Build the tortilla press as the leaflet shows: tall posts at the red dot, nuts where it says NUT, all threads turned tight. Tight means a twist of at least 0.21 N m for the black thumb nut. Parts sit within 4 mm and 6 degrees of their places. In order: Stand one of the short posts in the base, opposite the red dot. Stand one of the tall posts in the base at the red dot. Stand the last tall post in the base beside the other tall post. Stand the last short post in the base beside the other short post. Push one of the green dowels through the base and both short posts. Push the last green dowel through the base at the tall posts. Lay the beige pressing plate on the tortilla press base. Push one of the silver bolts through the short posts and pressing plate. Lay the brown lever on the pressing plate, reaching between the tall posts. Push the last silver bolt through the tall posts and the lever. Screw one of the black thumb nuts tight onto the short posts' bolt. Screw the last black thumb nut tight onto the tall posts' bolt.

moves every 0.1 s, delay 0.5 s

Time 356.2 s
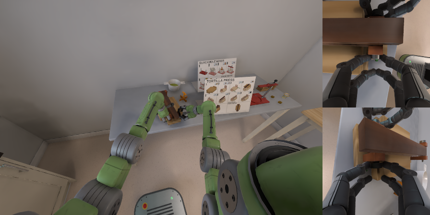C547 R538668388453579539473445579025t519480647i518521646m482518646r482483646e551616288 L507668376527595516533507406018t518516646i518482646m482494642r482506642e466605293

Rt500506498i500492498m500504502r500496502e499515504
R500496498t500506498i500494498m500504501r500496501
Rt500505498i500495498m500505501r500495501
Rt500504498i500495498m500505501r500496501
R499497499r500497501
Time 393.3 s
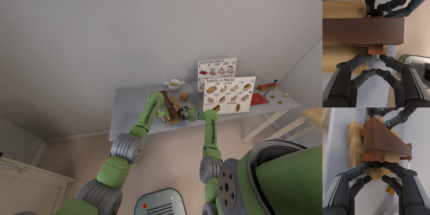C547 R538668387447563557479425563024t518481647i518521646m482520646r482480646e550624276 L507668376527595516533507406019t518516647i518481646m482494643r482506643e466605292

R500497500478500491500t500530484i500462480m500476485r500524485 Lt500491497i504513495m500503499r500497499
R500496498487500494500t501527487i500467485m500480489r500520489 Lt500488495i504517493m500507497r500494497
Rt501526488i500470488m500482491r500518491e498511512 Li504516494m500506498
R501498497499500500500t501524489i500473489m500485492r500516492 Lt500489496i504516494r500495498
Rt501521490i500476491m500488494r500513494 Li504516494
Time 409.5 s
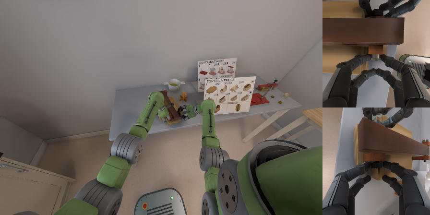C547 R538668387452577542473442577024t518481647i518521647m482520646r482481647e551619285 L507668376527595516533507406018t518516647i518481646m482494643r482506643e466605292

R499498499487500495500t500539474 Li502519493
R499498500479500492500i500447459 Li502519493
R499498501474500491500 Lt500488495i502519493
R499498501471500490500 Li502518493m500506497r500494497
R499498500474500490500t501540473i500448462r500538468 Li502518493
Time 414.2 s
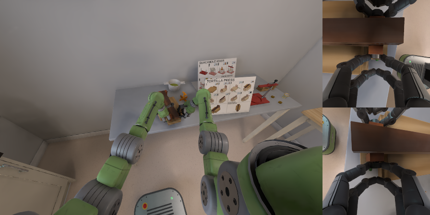C547 R538668387462591515469473591018t518482646i518516642m482504640r482495640e550609299 L508668376527595516533507406018t518516647i518481646m482494643r482506643e466605292

Rt501543470i500455471m500462468 Li503520492m500509496r500491496
Lt500486494i503520492m500508496r500492496
Rt501527487i500472488m500476485r500524485 Lt500492497i502511496m500505498r500495498
Rt500503499i500496500m500497499r500503499 Lt500499500i500501500m500501500r500499500
Rt500499500i500500501m500501500r500499500 Lt500501500i500499500m500499500r500501500
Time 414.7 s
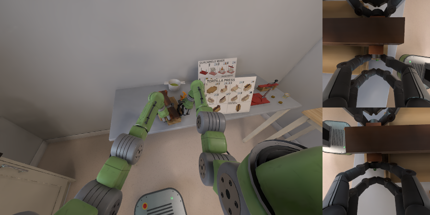C547 R538668387471595491468499595018t518480647i518514641m482504640r482496640e549597315 L508668375527595516533506406018t518516647i518482646m482494643r482506643e467605291

Rt500499500i500501500 Lt500502500i500499500m500499500r500501500
Rt500499499m500501499r500499499 Lt500502500i500499500m500498500r500502500
Rt500498500i500500499m500501500r500499500 Lt500503500i500499500m500497500r500503500
Rt500496499i500505501m500510502r500490502 Lt500506499i500494499m500489501r500511501
Rt501497500i500509503m500513504r500487504 Li500493500m500488502r500512502
Ri500512504m500514504r500486504 Li500496500m500489502r500512502
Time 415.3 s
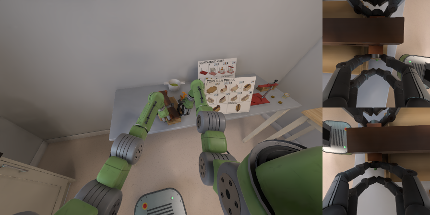C547 R538667387471595491468499595023t517478647i518517643m482507641r482493641e549597316 L508668376527595516533507406022t518518647i518479647m482493643r482507644e467605292

Rt501500500i500507503m500510503r500490503 Lt500501500i500500501m500493502r500507502
R499499498i500501502m500506502r500494502 Li500503500m500495501r500504501
Ri500497500 Lm500497501r500502501
Ri500496500m500502501r500498501
Ri500498500 Li500501500r500501500
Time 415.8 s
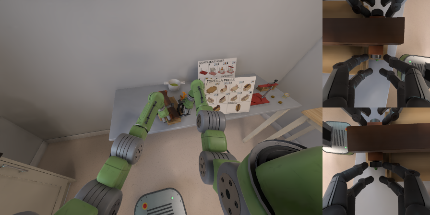C547 R538668387471595490468500595033t518475647i518523644m482516644r482484644e549597316 L507668376527595516533507406034t518524646i518474646m482483645r482517645e466605292

Lr500501500
hold
hold
hold
hold
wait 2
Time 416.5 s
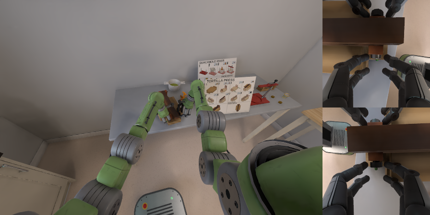C547 R538668387471595490468500595035t519475646i518525646m482524647r482476647e549597316 L507668376527595516533507406032t518524646i518476646m482477646r482523646e466605292

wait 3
R507499501 Lt500495500i500505500m500505500r500495500
R514500502
R518506499 Li500505500
R518512494 Lt500495500i500505500m500505500r500495500
R517517490 Lt500495499i500507498m500507498r500493498
R514519488 Lt500486494i500519492m500519492r500481492
R507520491 Lt500477489i500530484m500529484r500471484
R500518495500500500500 Lt500475488i500531483m500527485r500474485
R496511497 Lt500474488i500532483r500479488
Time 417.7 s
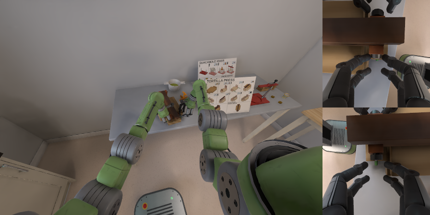C547 R543669388471595490468500595035t519475646i518525646m482524647r482476647e552597318 L508668376527595516533507406023t518520646i518481647m482481646r482519646e466605292

R494504496
R492502495 Lm500520489
R492502495m500501500 Lt500475488i500531483r500480489
Lt500476489i500530485m500519490r500481490
Rr500498501 Lt500477490i500529486m500518491r500482491
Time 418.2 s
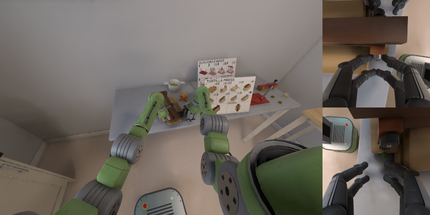C547 R549679384470595490468500595035t519475646i518525646m482524647r482476647e554603316 L507668376527595516533507406017t518518646i518485645m482495641r482505641e466605292

Rm500502501 Lt500478490i500527486m500517491r500483491
Lt500480491i500527487m500515492r500485492
Lt500481492i500524489m500513493r500487493
Rr500497501 Lt500482493i500523490m500512494r500488494
Rm500503501 Lt501483493i500522490m500511495r500489495
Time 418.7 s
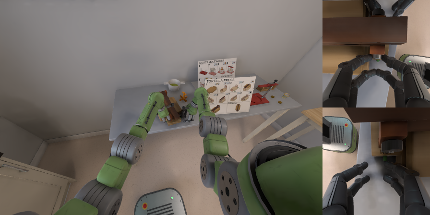C547 R547680383471595490468500595035t519475646i518525646m482524646r482476646e553604314 L507668376527595516533507406017t518518646i518485646m482495642r482505642e466605292

Lt501484493i500522490m500510495r500490495
Lt500485494i500521491m500509496r500491496
Rm500504501 Lt500487495i500519492m500507497r500493497
Lt500489496i500516494m500505498r500496498
Li500515494m500504498
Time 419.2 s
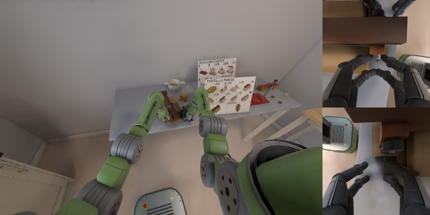C547 R547680383471595490468500595035t519475646i518525646m482524646r482476646e553604314 L507668376527595516533507406018t518518646i518484646m482495642r482505642e466605292

Rm500504501 Lt500490497i500514495m500503499r500497499
Rr500496502 Lt500489496i500513495
hold
Li500511496m500503499r500497499
hold
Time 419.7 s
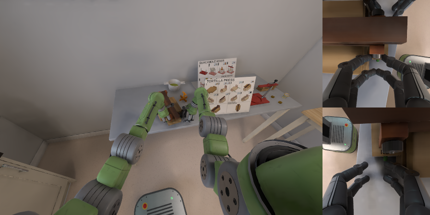C547 R547680383471595490468500595035t519475646i518525646m482524646r482476646e553604314 L508668376527595516533507406018t518518647i518484646m482494643r482506643e466605292

R498502498m500502501r500495501
hold
Lt500488496i500510496m500502499r500498499
Rm500502501 Lt500489496
Rm500502501
